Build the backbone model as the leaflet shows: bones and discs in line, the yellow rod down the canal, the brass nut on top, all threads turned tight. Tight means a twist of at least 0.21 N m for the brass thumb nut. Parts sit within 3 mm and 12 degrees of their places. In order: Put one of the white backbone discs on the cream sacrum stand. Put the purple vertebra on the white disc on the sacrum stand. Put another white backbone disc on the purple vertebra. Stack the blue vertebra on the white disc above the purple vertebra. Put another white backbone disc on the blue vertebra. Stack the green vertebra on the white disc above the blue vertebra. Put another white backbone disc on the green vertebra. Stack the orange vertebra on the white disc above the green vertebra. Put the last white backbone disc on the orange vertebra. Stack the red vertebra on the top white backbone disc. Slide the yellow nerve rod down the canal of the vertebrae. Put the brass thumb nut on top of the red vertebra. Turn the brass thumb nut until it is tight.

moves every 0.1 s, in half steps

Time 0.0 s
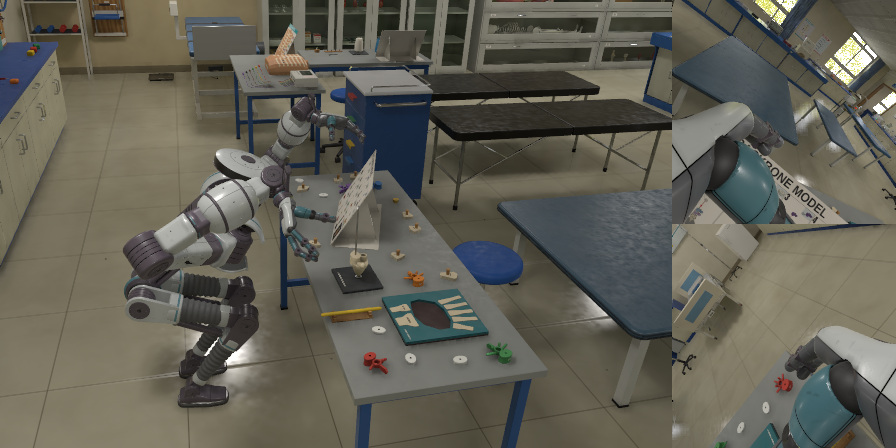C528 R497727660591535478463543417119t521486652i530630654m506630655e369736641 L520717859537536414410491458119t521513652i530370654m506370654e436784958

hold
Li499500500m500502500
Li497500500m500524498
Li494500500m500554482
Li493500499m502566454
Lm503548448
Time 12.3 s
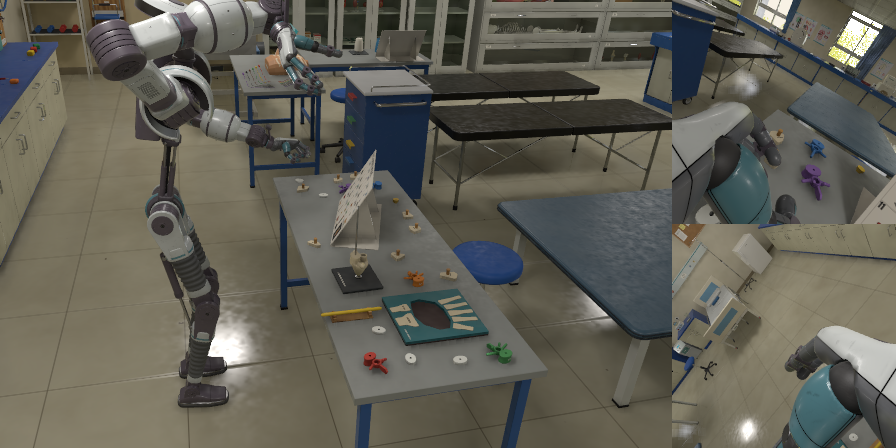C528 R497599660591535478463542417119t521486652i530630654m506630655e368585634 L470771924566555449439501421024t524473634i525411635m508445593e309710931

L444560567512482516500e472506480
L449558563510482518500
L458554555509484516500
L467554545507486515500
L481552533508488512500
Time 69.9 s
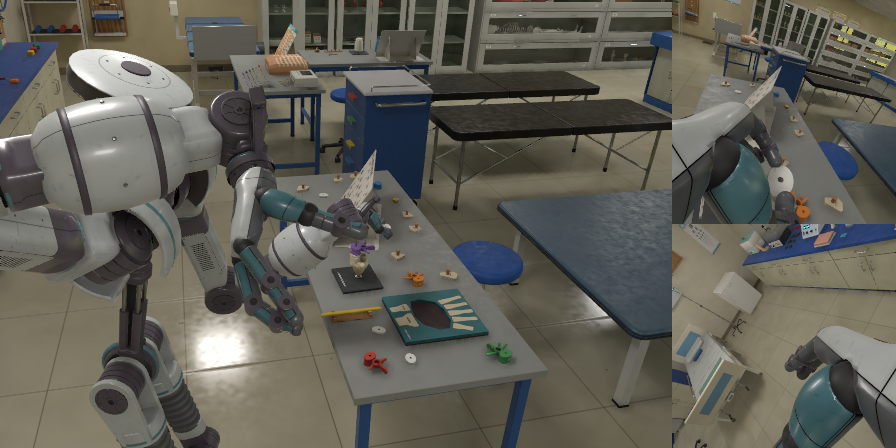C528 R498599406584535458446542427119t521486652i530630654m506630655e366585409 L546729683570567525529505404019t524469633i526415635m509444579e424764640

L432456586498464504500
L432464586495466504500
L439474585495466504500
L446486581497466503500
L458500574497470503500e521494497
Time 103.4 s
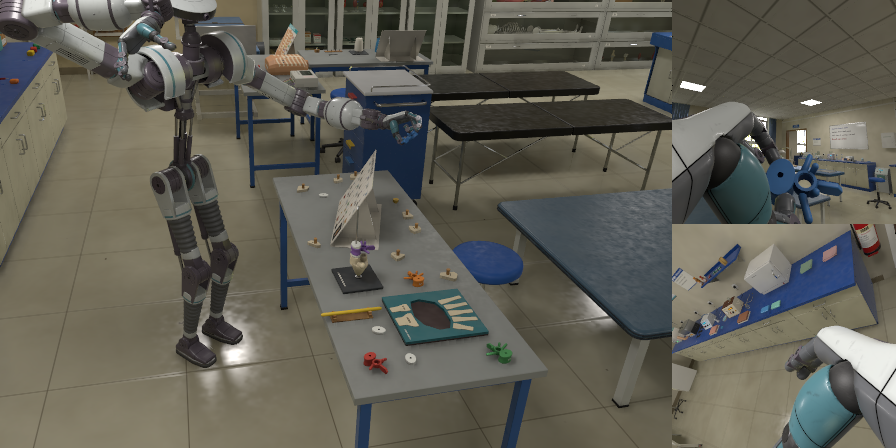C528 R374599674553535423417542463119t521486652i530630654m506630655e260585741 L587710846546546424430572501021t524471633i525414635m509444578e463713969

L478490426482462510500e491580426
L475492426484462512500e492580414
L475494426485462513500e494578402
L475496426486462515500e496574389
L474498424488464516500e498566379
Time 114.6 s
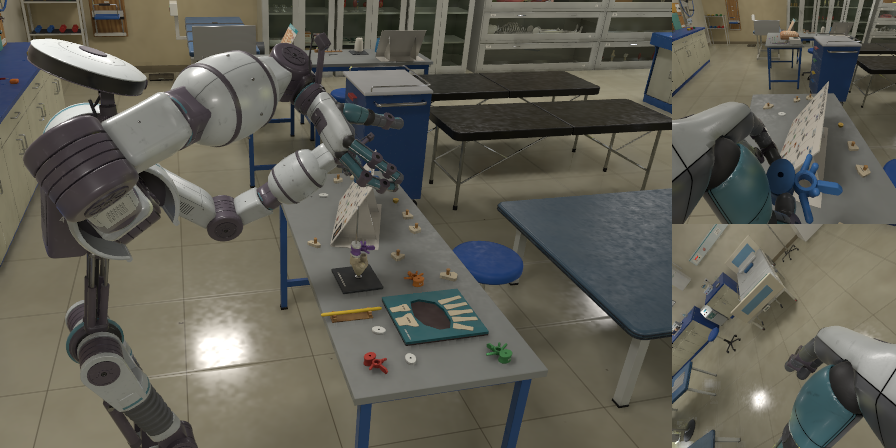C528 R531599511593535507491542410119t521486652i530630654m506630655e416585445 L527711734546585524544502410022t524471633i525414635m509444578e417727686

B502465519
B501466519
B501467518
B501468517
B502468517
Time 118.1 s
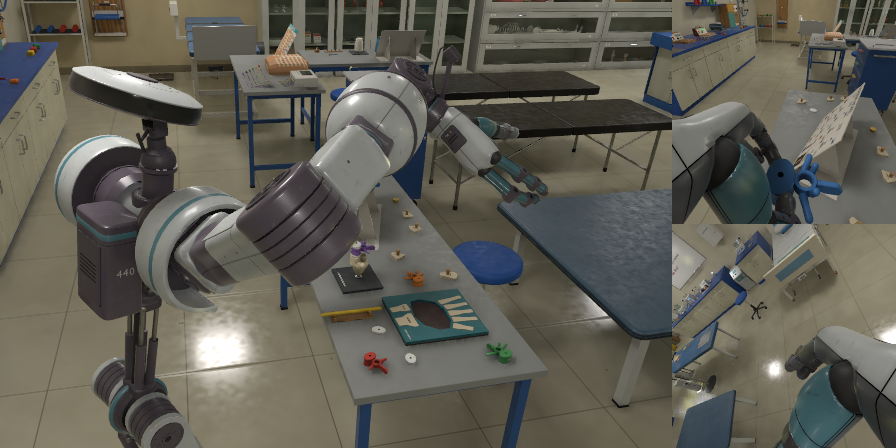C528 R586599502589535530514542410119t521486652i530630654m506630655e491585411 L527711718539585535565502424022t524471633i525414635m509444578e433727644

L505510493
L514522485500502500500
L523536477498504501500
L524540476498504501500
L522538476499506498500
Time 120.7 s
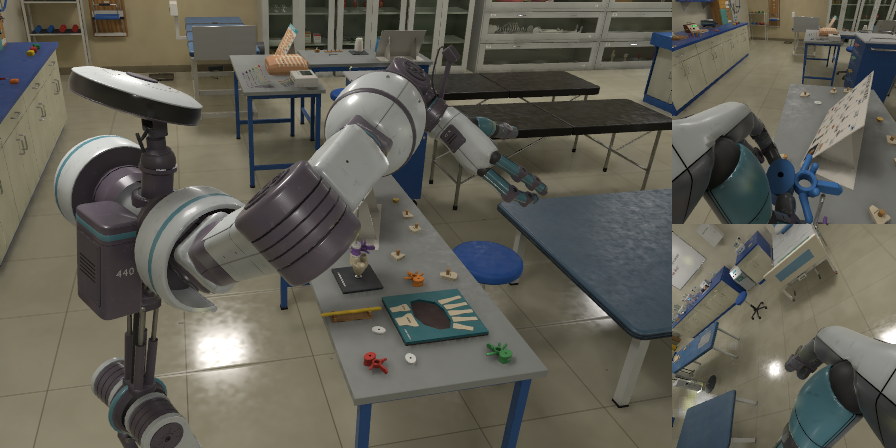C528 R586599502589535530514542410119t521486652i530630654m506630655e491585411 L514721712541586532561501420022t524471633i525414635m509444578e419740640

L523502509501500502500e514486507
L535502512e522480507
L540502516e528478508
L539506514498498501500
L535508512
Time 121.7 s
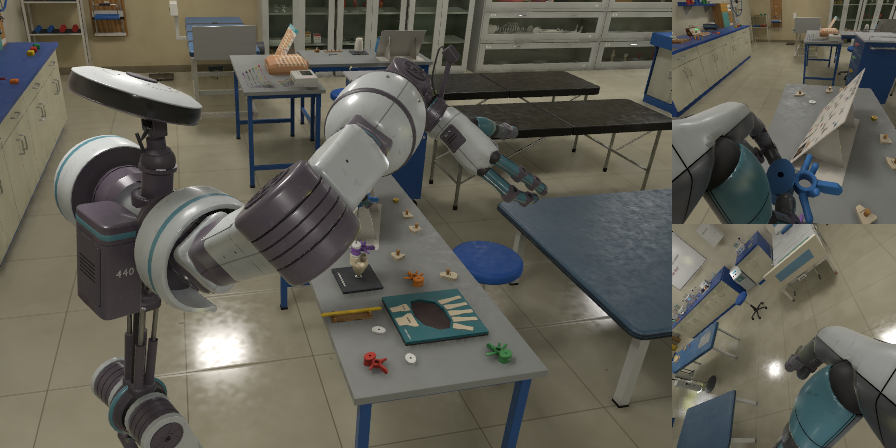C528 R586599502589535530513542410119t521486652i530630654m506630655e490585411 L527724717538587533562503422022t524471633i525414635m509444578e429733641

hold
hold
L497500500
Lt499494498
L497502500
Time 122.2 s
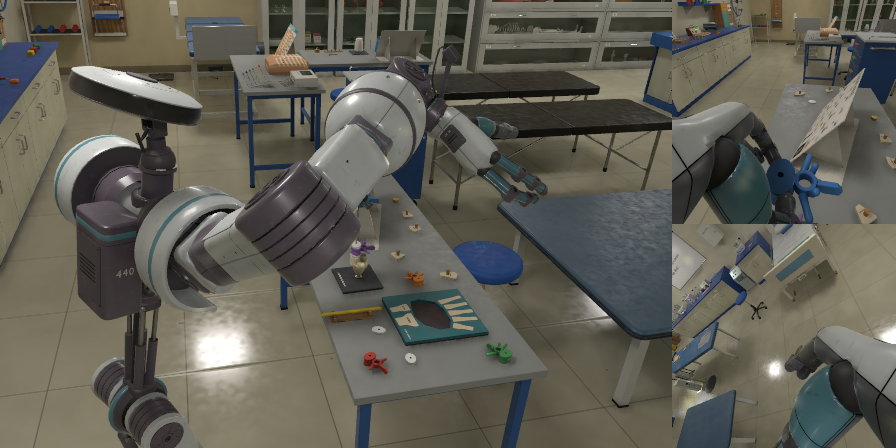C528 R586599502589535530514542410119t521486652i530630654m506630655e491585411 L527725717538586533562503422022t524471633i525414635m509444578e429733641

L498504501
L497508503
L497510503
L497510500499500498500
L500510500
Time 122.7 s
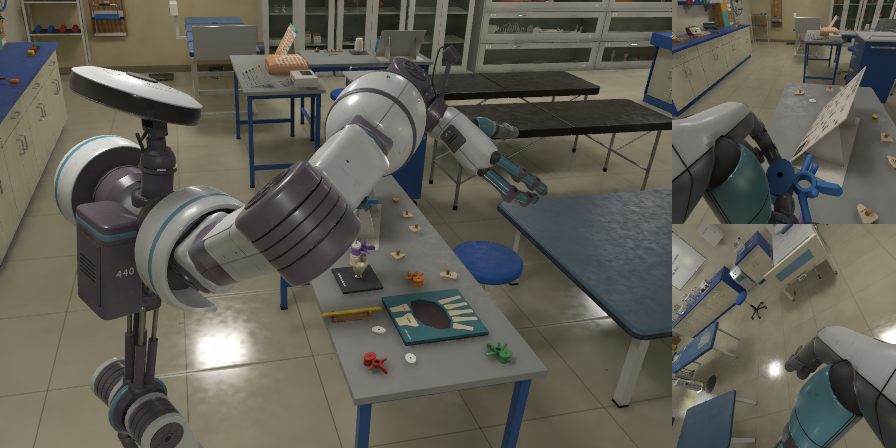C528 R586599502589535530514542410119t521486652i530630654m506630655e491585411 L527727717538587533562502422021t523471633i525414635m509444578e428734640

L500508500
hold
hold
hold
L500510500
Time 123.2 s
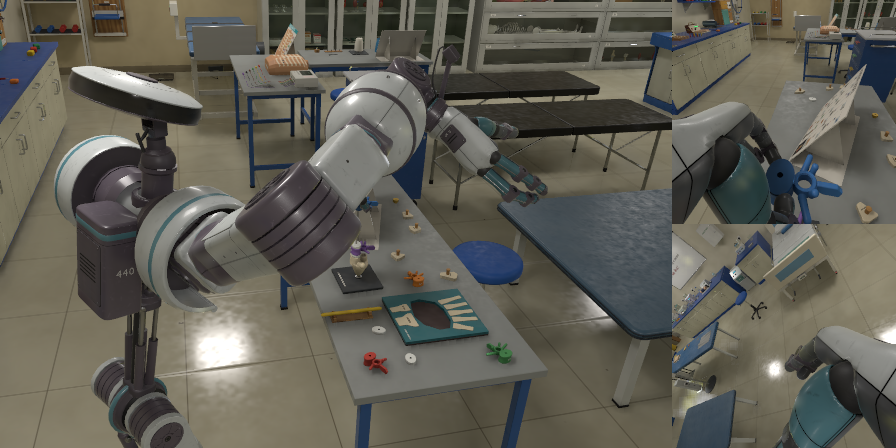C528 R586599502589535530514542410119t521486652i530630654m506630655e491585411 L527728717538586532562502422021t523471633i525414635m509444578e428734640

L500520500
L500532500
L500540500e488512495
L500556500e483516493
L500548500e486514493
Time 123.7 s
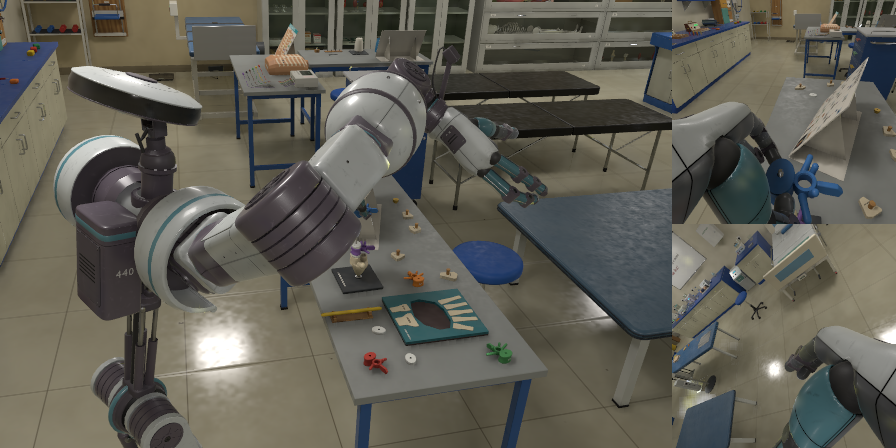C528 R586599502589535530514542410119t521486652i530630654m506630655e491585411 L527736717538587532562502422021t523470633i525414635m509444578e426737638

L499546498
L499548498
L499548498
L500546500
L500548500t501494499
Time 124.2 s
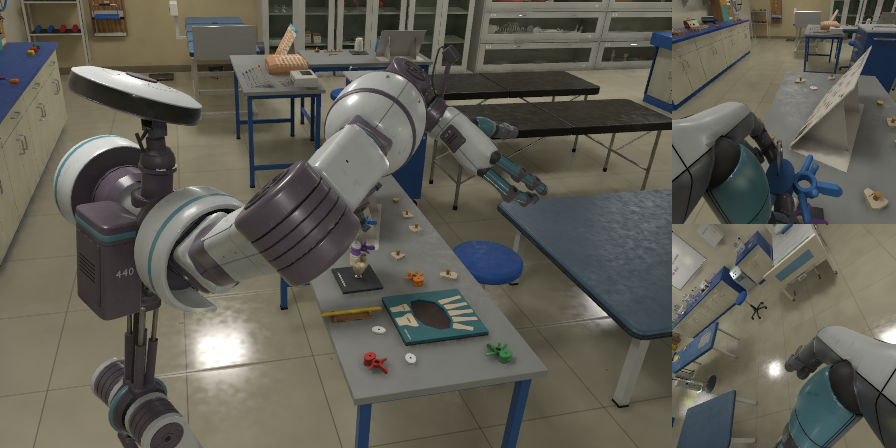C528 R586599502589535530514542410119t521486652i530630654m506630655e490585411 L527747717538587532562502422021t523470633i525414635m509444578e423740635

L500548500
L500546500
L499542498e489508496
L499536498
L498532501
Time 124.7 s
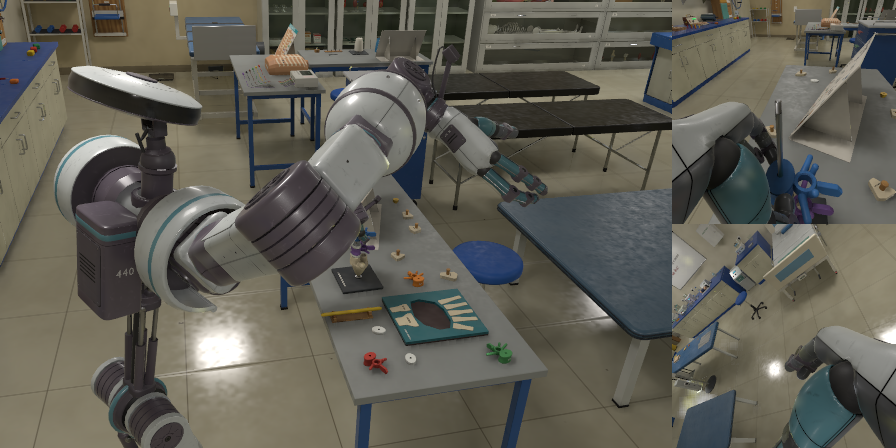C528 R586599502589535530514542410119t521486652i530630654m506630655e490585411 L527758717538586533562502422021t523471633i525414635m509444578e421743634

L500528500
L500520500
L500508500
hold
hold
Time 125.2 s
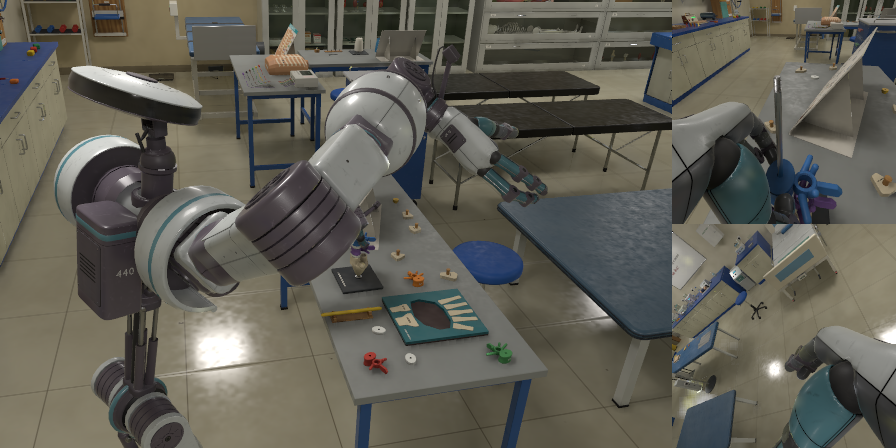C528 R586599502589535530514542410119t521486652i530630654m506630655e491585411 L527763717538586532562502421021t523471633i525414635m509444578e420743633

Lt501496499i501506499
Lt500498500i500502500
Lt500501500i500500499
Li500499500
Lt500501499i500499499
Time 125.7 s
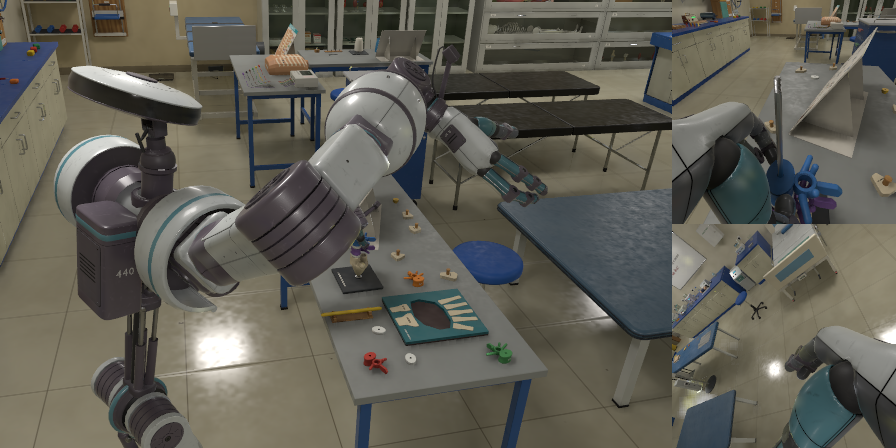C528 R586599502589535530514542410119t521486652i530630654m506630655e491585411 L527763717538586532562502421023t523472634i525412635m509444578e420744633

Lt500501500i500499500
Lt500503500i500497499
Lt500507502i499494502m500501504
Lt500505502i499495502m500500507
Lm500500507
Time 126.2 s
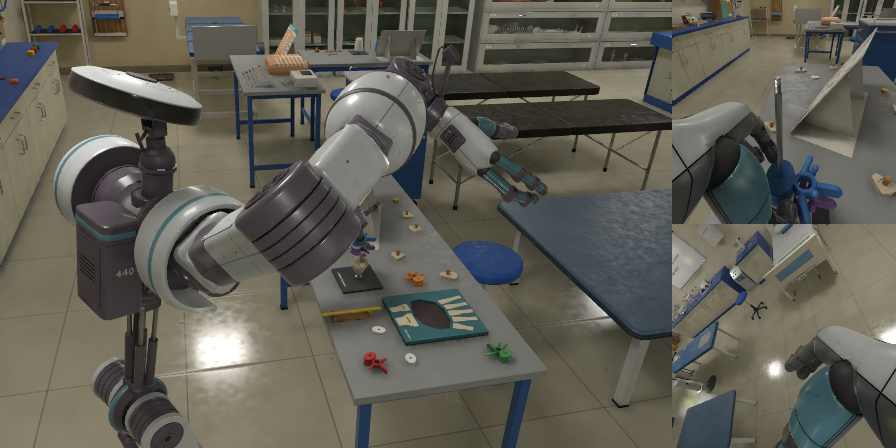C528 R586599502589535530514542410119t521486652i530630654m506630655e491585411 L527762717538586532562502421032t523478635i524406637m509445582e420743633

L499500498m500500508
L496494498500506500500t501499500m500500507e486500512
L493488495500510500500m500501506e473500524
L490480495500514500500e464500532
L491482492500516500500e464500529
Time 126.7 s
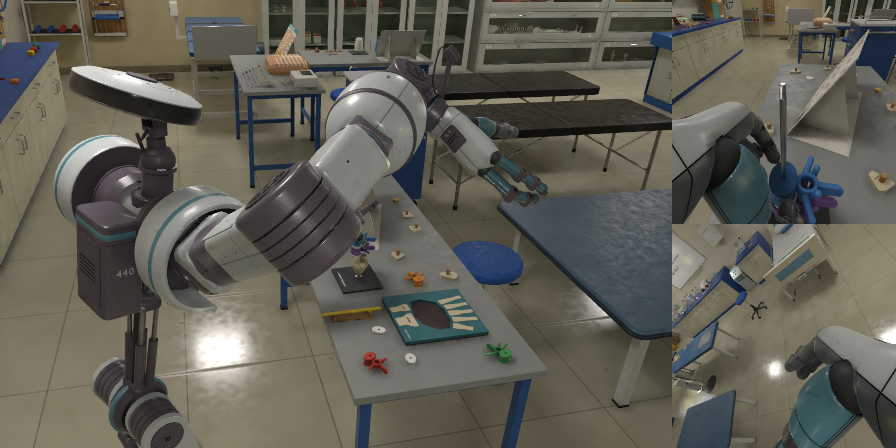C528 R586599502589535530514542410119t521486652i530630654m506630655e491585411 L526760716540586530558502418031t524477635i524406637m509446592e416744636

L493486495
L497492500
hold
hold
hold
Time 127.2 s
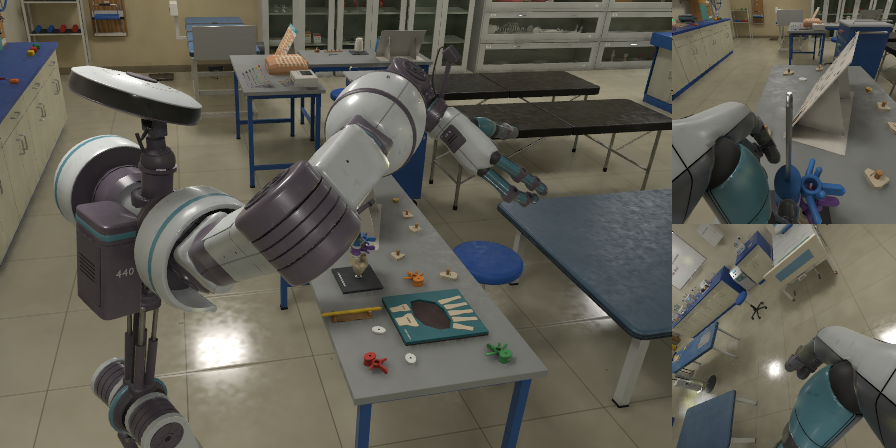C528 R586599502589535530514542410119t521486652i530630654m506630655e491585411 L525759716541586529554502416031t524477635i524406637m509446592e413744638

L487494488e481500514
L472490474e462502523
L458486457e451510514
L459484443496502501500e458518494
L467484428484500500500e482520479
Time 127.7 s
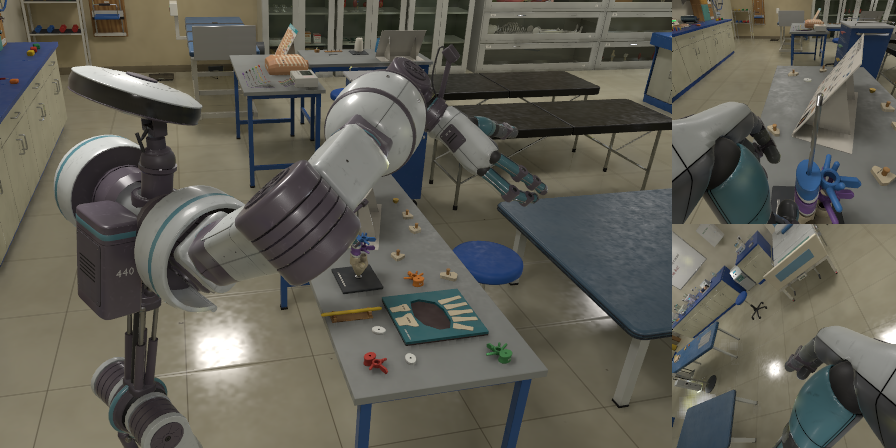C528 R585599502589535530514542410119t521486652i530630654m506630655e491585410 L518756708542586528554502416031t524477635i524406637m509446592e405745640

L483488417473498502500e510516472
L516496412470494508500e550504467
L549506413474492512500e582490463
L574516417492488518500e599478461
L581530419510484521500e598476457
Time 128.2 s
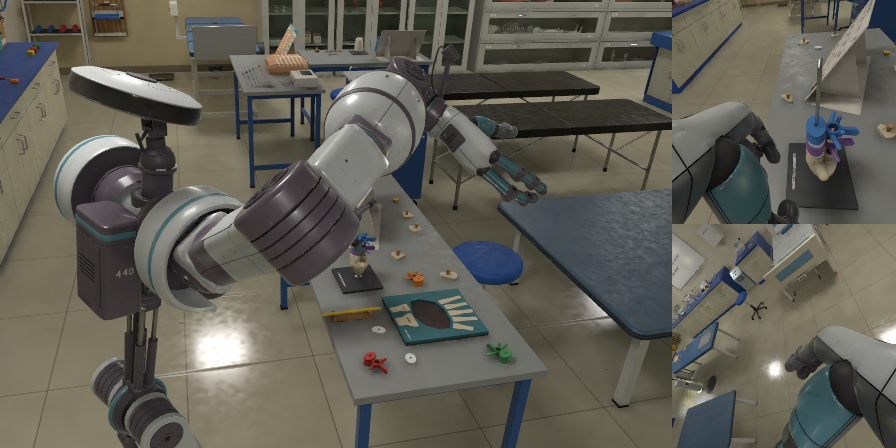C528 R585598502589535530513542410119t521486652i530630654m506630655e490585411 L521755689537592513557489419031t524477635i524406637m509446592e416746632

L577542415523482514500e582486448
L566550411528482505500e560500437
L546556407527482492500e529510445
L531560404525484483500e507512465
L515564405520488477500e490516477
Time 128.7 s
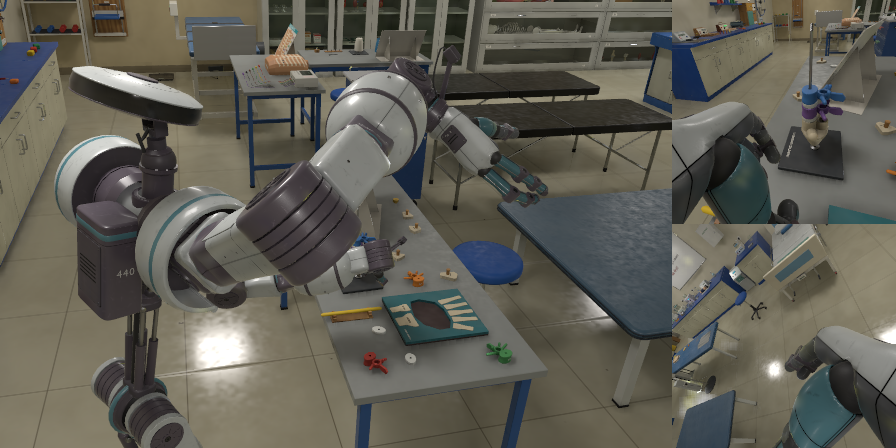C528 R586599502589535530513542410119t521486652i530630654m506630655e491585411 L537767668529588537570507429031t524477635i524406637m509446592e429745620

L507566404517490477500e483520475
L498568406513492478500e482522473
L495566412510494481500e485518476
L494560423507496483500e486514481
L493558434505496488500e491512481
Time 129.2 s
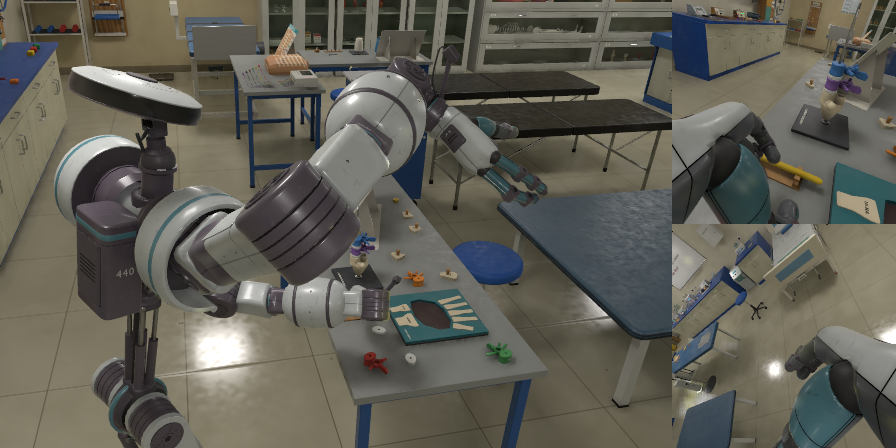C528 R586599502589535530513542410119t521486652i530630654m506630655e490585411 L538784644542575551576502435031t524477635i524406637m509446592e425750614

L496554450503498492500e498506489
L500548466503498495500e504498499
L505538485500500497500e513488512
L509532498e516484518
L508518503e512486516
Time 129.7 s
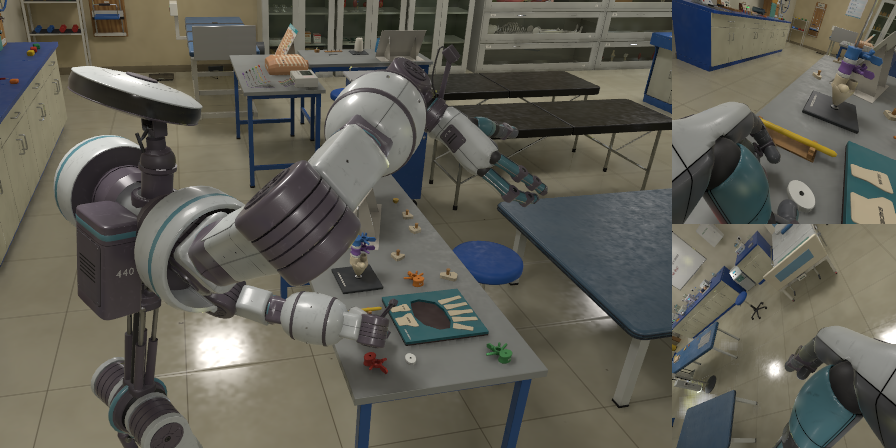C528 R586599502589535530513542410119t521486652i530630654m506630655e490585411 L538794636545571554577500436031t524477635i524406637m509446592e427749614

hold
hold
hold
hold
L505512509500498500500e511490509
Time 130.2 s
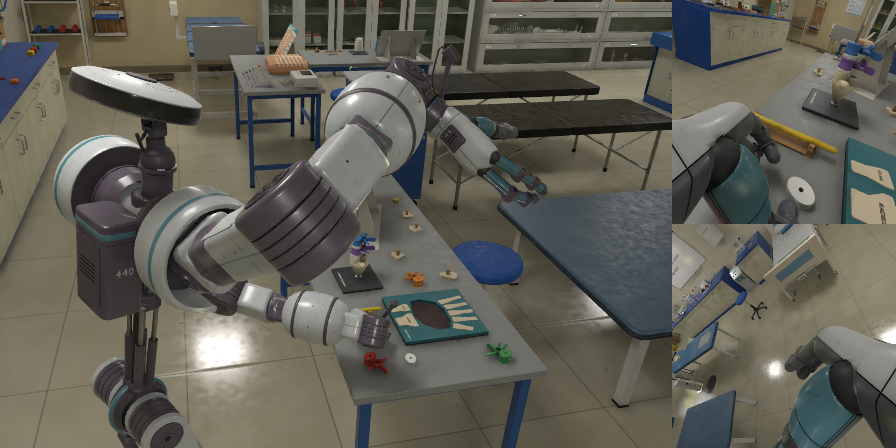C528 R586599502589535530514542410119t521486652i530630654m506630655e491585411 L539795637545572553577500436031t524477635i524406637m509446592e428748615

L512522516e521480518
L518528524500498500500e530474522
L518526524500498500500e530472519
L517522522e527476513
L514516519500498500500e523480509
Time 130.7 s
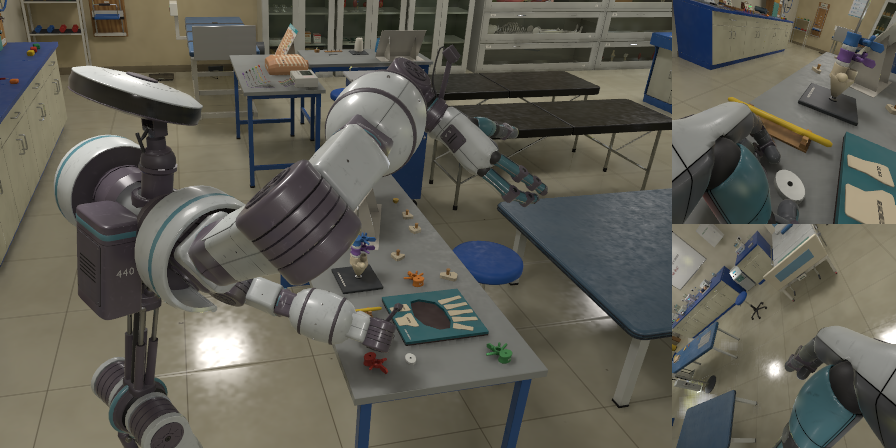C528 R586599502589535530513542410119t521486652i530630654m506630655e491585411 L543801642544571555578500437031t524477635i524406637m509446592e434742619

L510514515497498500500e518488503
L509510513
Li500500501
hold
L501506502500500500500
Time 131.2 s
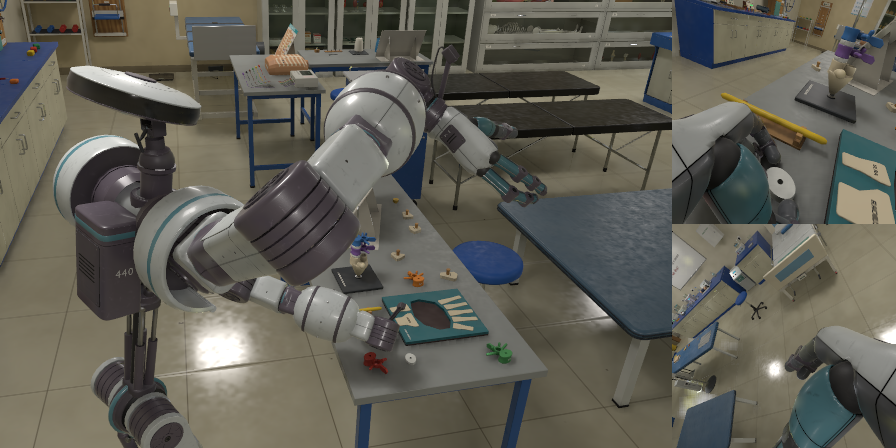C528 R585599502589535530514542410119t521486652i530630654m506630655e491585411 L544803644543571555579500438030t525477635i525407636m509446592e437740619

Lt499500500i499499502
hold
Lt500497498i500503499
L501504502t500495498i500504499
L501502502
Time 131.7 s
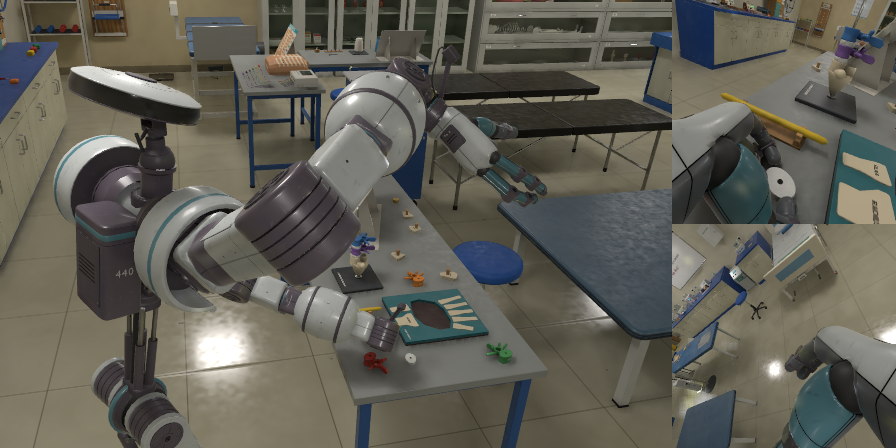C528 R586599502589535530514542410119t521486652i530630654m506630655e491585411 L545803644543571555579500439026t524474634i525410635m509446592e437740619

Li500504500
Lt500496500i501505500
Li501505500
Lt500497500i501505500
Lt500500499i500502499
L500502500t500497498i500504498m500500497
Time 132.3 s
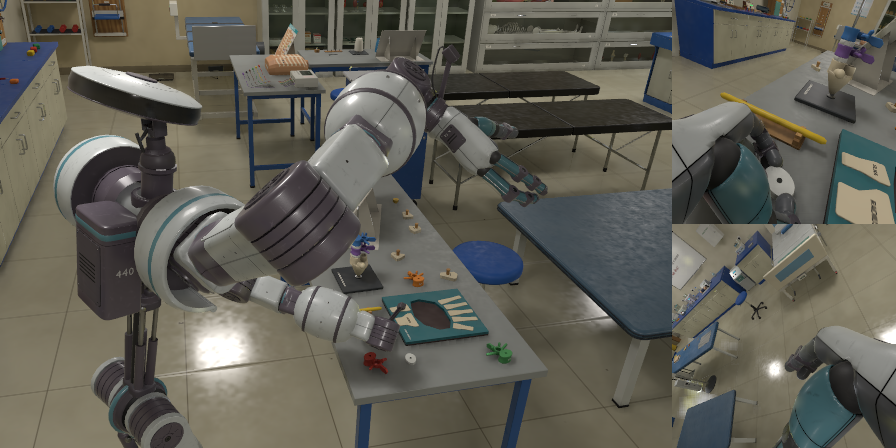C528 R586599502589535530514542410119t521486652i530630654m506630655e490585411 L545803644543571555579500438020t524471634i526415636m509446592e437740619

Lt501494498i501506497m500501496
L500504500i501505498
Lt500493498i501507498m500500496
Lm500500496
L500504500m500500496
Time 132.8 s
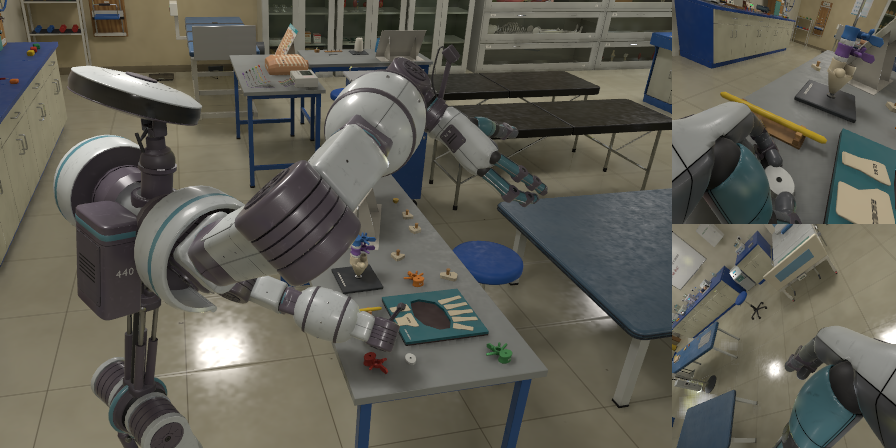C528 R586599502589535530514542410119t521486652i530630654m506630655e491585411 L545803644543571555579500438019t525470633i526415635m509446587e437740619

Lm500500496
hold
L500502500m500500496
hold
Lm500499497
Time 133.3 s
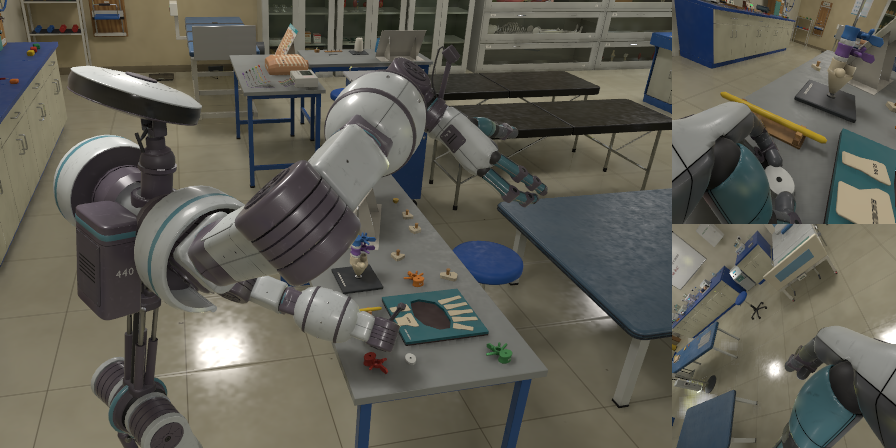C528 R586599502589535530514542410119t521486652i530630654m506630655e491585411 L545803644543571555579500438018t525470633i525415635m509446581e437740619

hold
hold
L500484503m500498499e501494513
L498462504
L495436512e481500524
L491422521497504500500e468514518
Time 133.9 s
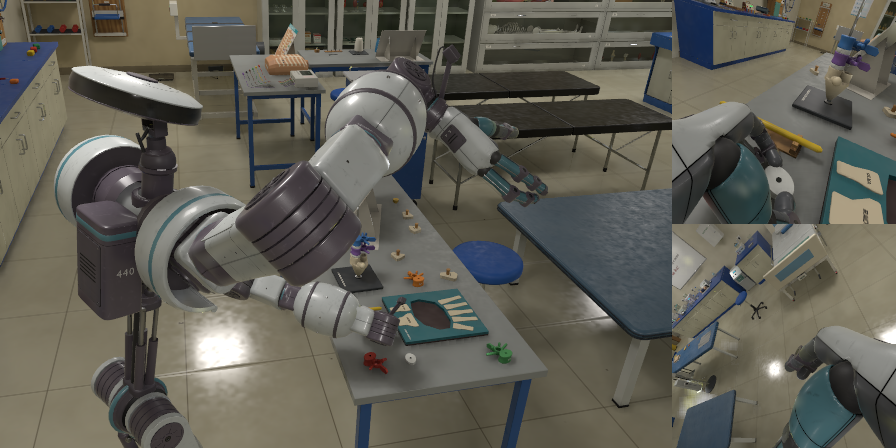C528 R586599502589535530514542410119t521486652i530630654m506630655e490585410 L544796645544571555579500438020t524469633i525415635m509444578e435740622

L485410532494512500500e446524523
L480398544494522500500e436514551
L474396555494528500500e429498577
L472396562493530498500e430482593
L470400566493530498500e430474596
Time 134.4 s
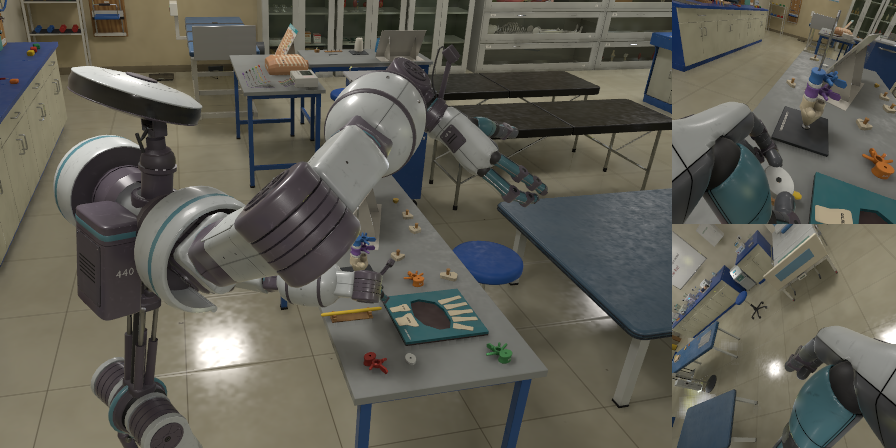C528 R586599502589535530514543411119t521486652i530630654m506630655e490585410 L540775654551574544568496427020t524469633i525415635m509444578e420741636

L471400567494532500500e430466593
L468404570494534500500e427462590
L470404572494534500500e427456587
L468408576494534500500e425452584
L468410579497534500500e424448580
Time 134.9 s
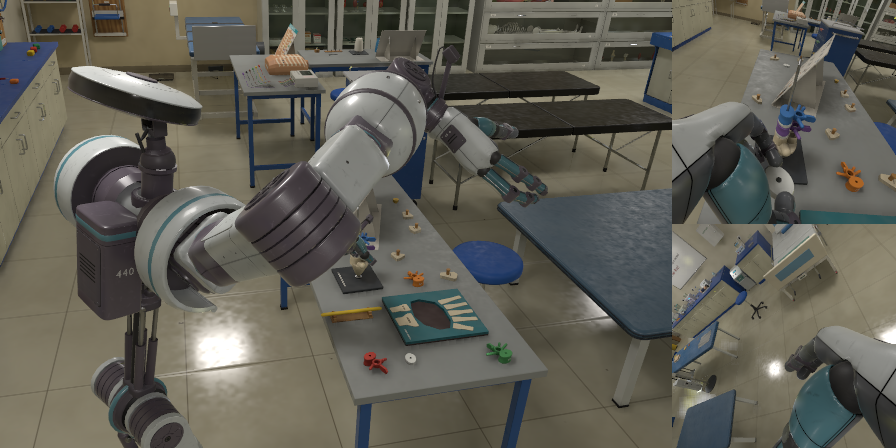C528 R586599502589535530514542411119t521486652i530630654m506630655e491585410 L532749672561576522543492410020t524469633i525415635m509444578e403731658

L469412583499536498500e420444575
L467416584499536498500e417442569
L468418589500536497500e416440562
L468422591502536496500e417438557
L471434597505534496500e419440550
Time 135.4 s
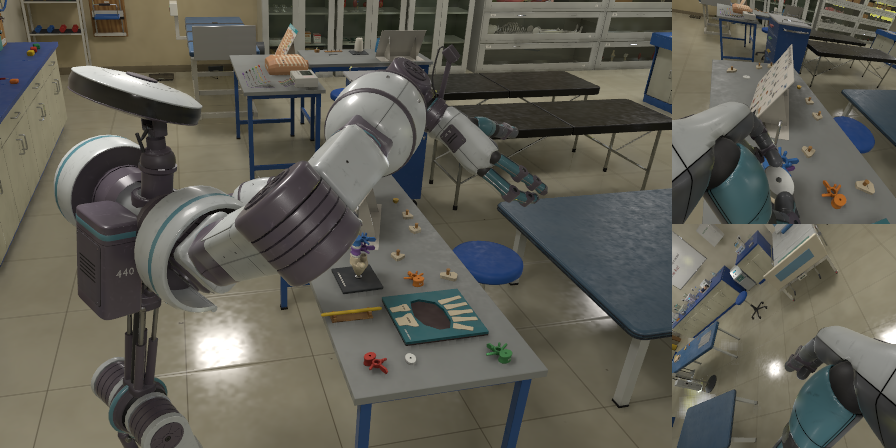C528 R586599502589535530514542411119t521486652i530630654m506630655e490585410 L526730690565576505517492402020t524469633i525415635m509444578e383717675

L475444599505534496500e425442542
L485464598506532495500e437452531
L497480590506530492500e452464521
L511510570505522493500e477484510
L523522551505516493500
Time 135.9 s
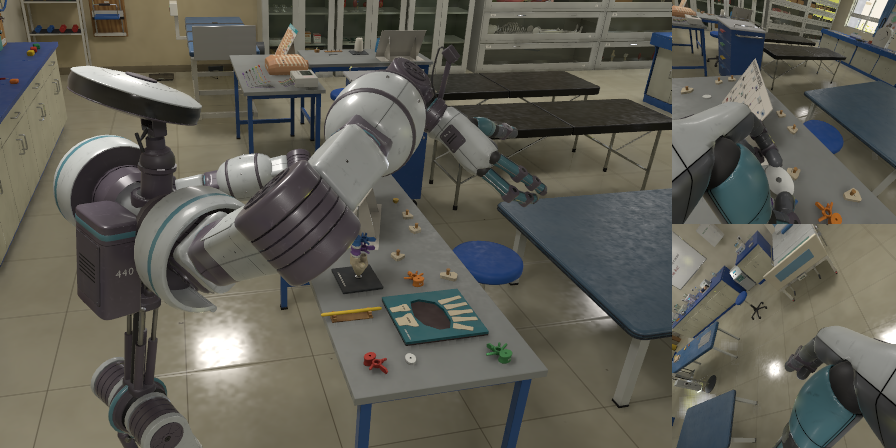C528 R585599502589535530514542410119t521486652i530630654m506630655e491585411 L522720714567574490488497401020t524469633i525415635m509444578e370706682

L531526526
L529524512
L520514501
hold
hold
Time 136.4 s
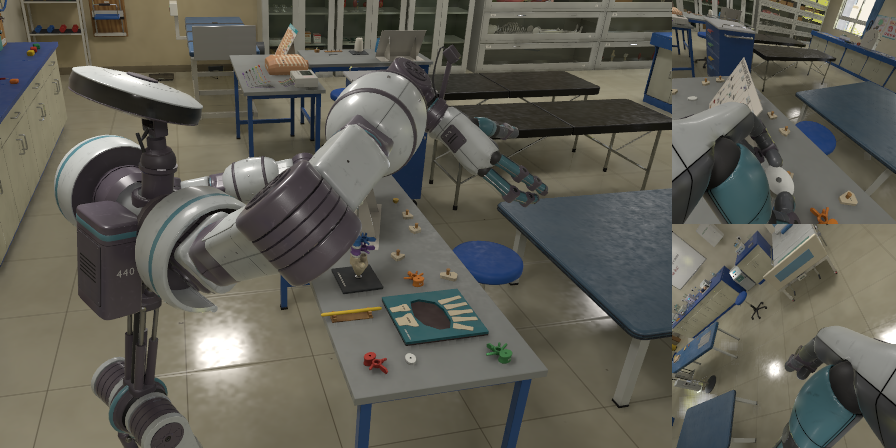C528 R586599502589535530513542410119t521486652i530630654m506630655e491585411 L528725717568573488485498401020t524469633i525415635m509444578e374708682

hold
hold
L487500503
L474498504
L466494506500502500500
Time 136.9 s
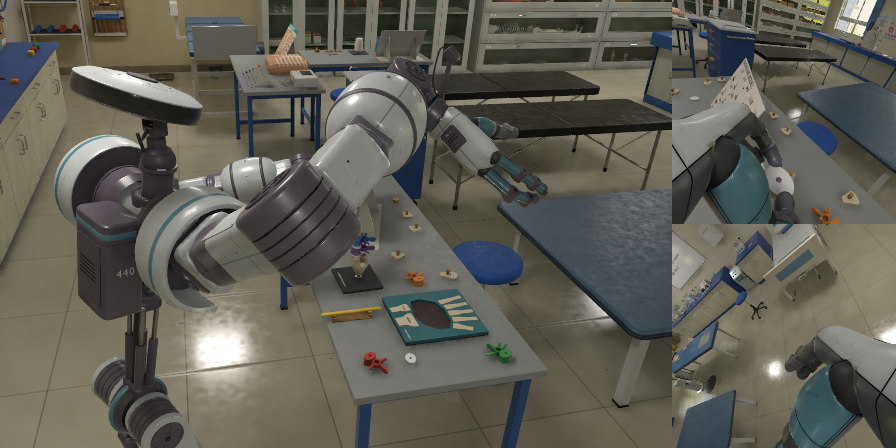C528 R586599502589535530514542410119t521486652i530630654m506630655e491585411 L526725717568573488485498401020t524469633i525415635m509444578e371707682

L464494505
L468494506
L476498503
L489498502
L497500500
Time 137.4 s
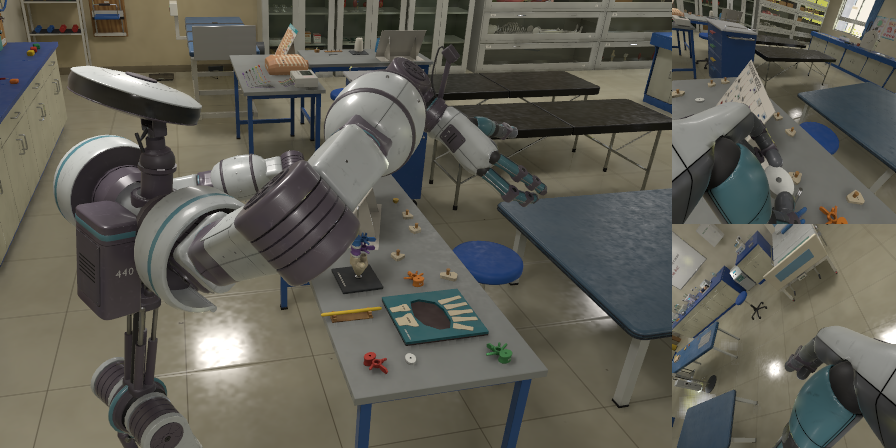C528 R585599502589535530514542410119t521486652i530630654m506630655e491585411 L519723718568572488484498401020t524469633i525415635m509444578e365706682

hold
hold
hold
L511500498
L523502496499500498500
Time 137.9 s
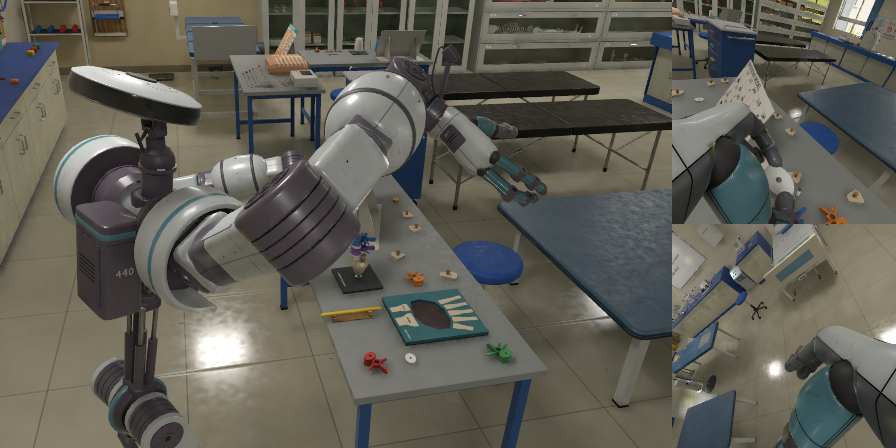C528 R585599502589535530514542410119t521486652i530630654m506630655e491585411 L520723718568572487484498401020t524469633i525415635m509444578e365706682

L534504494e530502501
L533508495
L530508495
L524510495
L516510500500498500500
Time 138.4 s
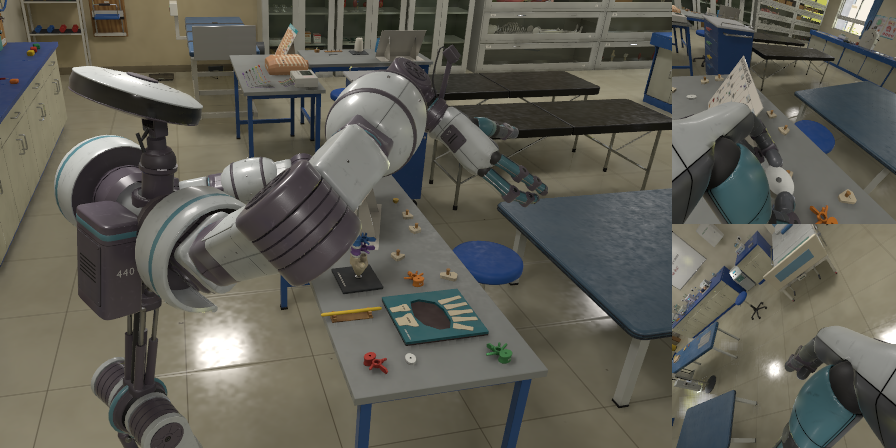C528 R586599502589535530513542410119t521486652i530630654m506630655e491585411 L527725717568572487484497401020t524469633i525415635m509444578e373708682

L508510501
L504508499
L502504499499500498500
hold
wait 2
L500502500
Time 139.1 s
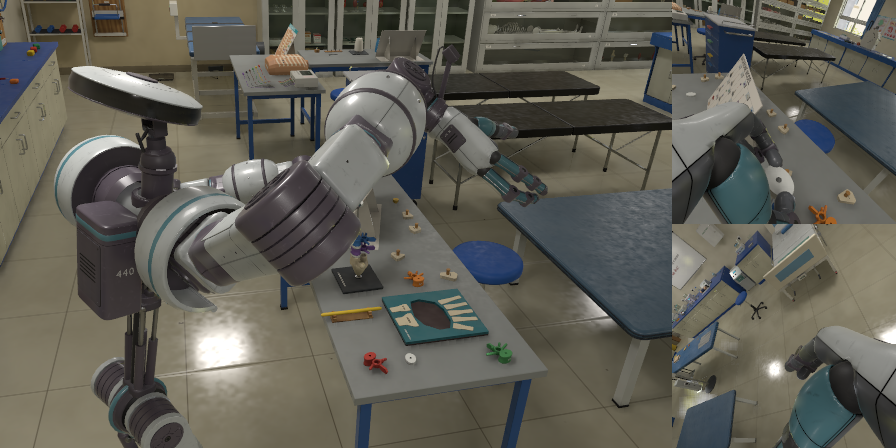C528 R586599502589535530514542410119t521486652i530630654m506630655e491585411 L528727717569572487484497401020t524469633i525415635m509444578e374709681

L500506500501500502500
L500510500
L500510500
L500510500
L500510500
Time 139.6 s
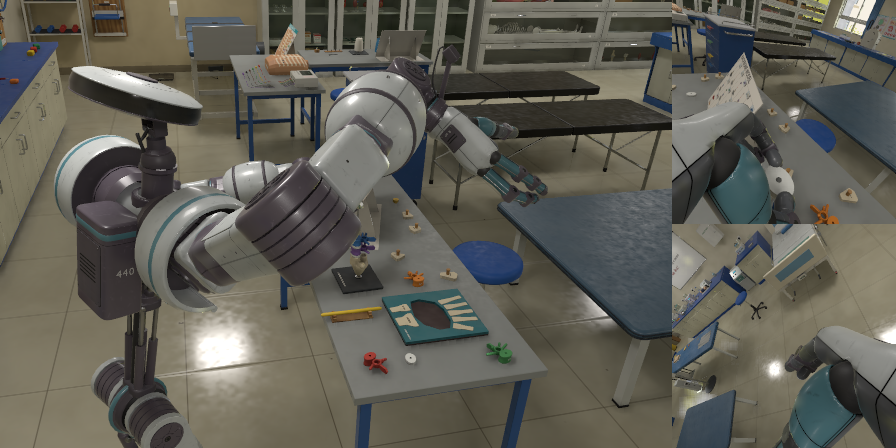C528 R586599502589535530514542410119t521486652i530630654m506630655e491585411 L528729717568572487484497401020t524469633i525415635m509444578e374709681

L500510500
hold
hold
hold
L500508500498498501500
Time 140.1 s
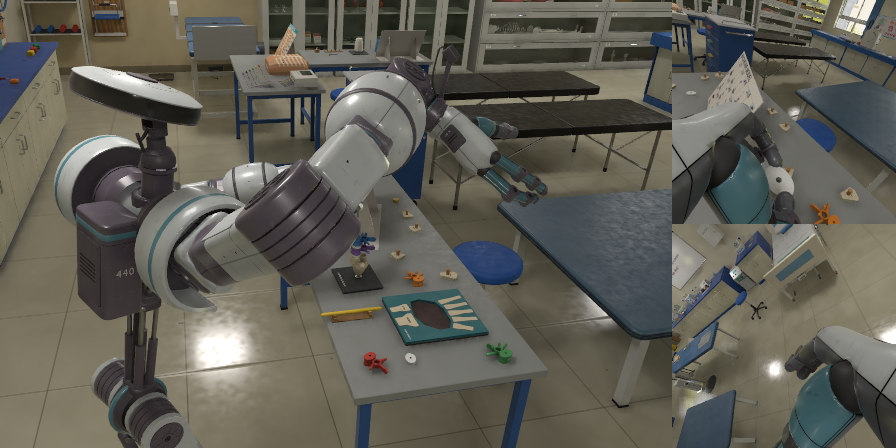C528 R586599502589535530514542410119t521486652i530630654m506630655e491585411 L528730717568572487484497401020t524469633i525415635m509444578e374710680

L498518501
L500530500
L500536500
L500542500e498510494
L500544500
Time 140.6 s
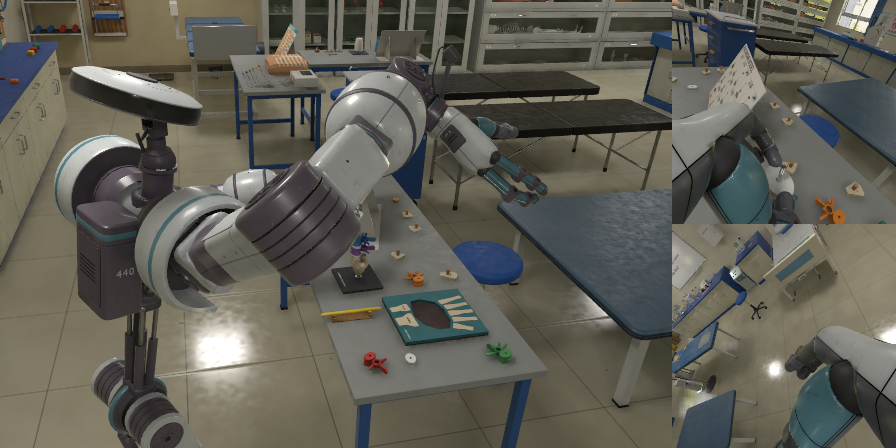C528 R586599502589535530514542410119t521486652i530630654m506630655e491585411 L528738717568572487485496401020t524469633i525415635m509444578e374713679

L500544500
L500546500
L500544500t501494498
L500544500
L500544500
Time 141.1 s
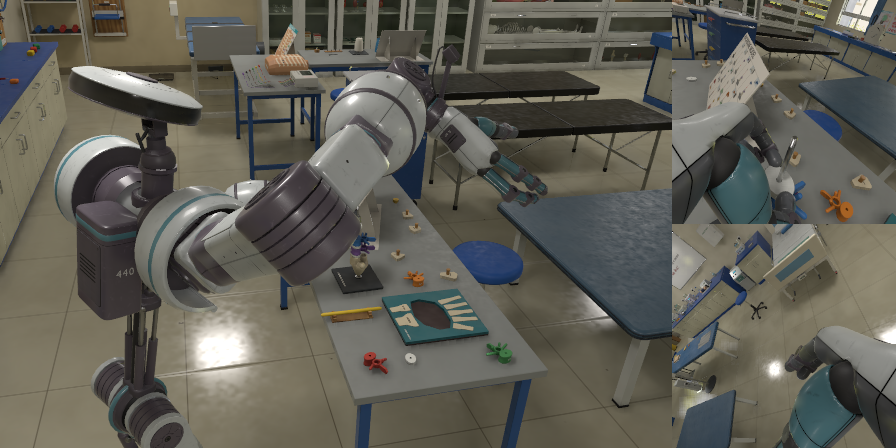C528 R586599502589535530514542410119t521486652i530630654m506630655e491585411 L528749717568572487485496401020t524469633i525415635m509444578e374717676

L500540500
L498534501e500508494
L498530501e499504496
L498524501
L499520498
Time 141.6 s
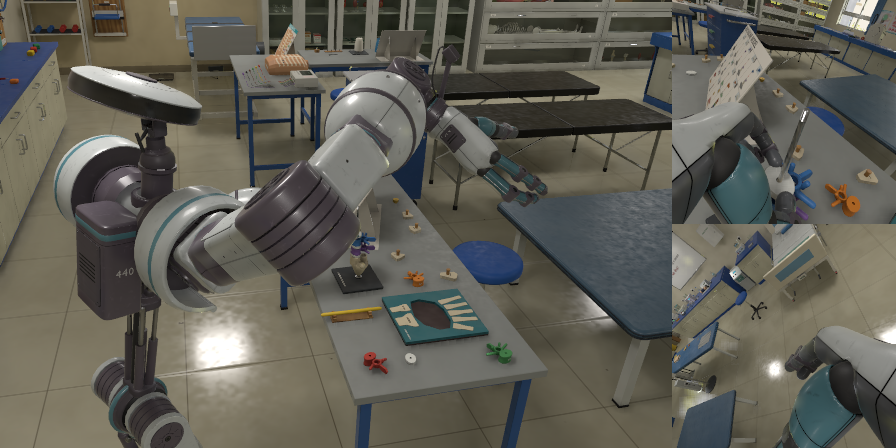C528 R586599502589535530514542410119t521486652i530630654m506630655e490585410 L528757717568572487485497401020t525470633i525415635m509444578e374719674

hold
L500504500
hold
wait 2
Lt500497499i500504499
Lt500501500i500501500
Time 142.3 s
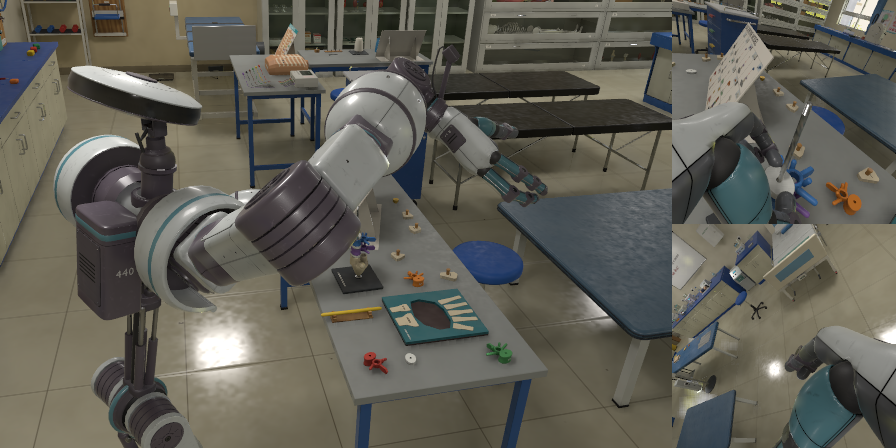C528 R586599502589535530514542410119t521486652i530630654m506630655e491585411 L528758717568572487485497401020t525470633i525415635m509444578e374720674

Li500499500
Lt500501500
Lt500501500i500499500
Lt500501500i500499500
Lt500506501i499495500m500500501
Lt500508502i499491501m500501506
